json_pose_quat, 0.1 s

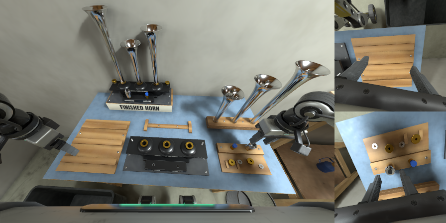R 299 -368 98, 0 0 -100, 5 100 0, 44. L 261 365 138, 0 0 -100, 34 94 0, 98. Base. Head 0 52. Camera 115 0 517, 62 0 -78, 0 -100 0
{"right": {"position": [0.299, -0.368, 0.098], "rotation": [0.001, 0.023, 1.000, 0.002], "gripper": 0.044}, "left": {"position": [0.261, 0.365, 0.138], "rotation": [0.000, -0.171, -0.985, -0.001], "gripper": 0.098}, "base": [0.000, 0.000, 0.000], "head": [0.000, 0.900]}

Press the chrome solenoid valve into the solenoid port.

{"right": {"position": [0.299, -0.368, 0.077], "rotation": [0.000, 0.027, 1.000, -0.003]}}
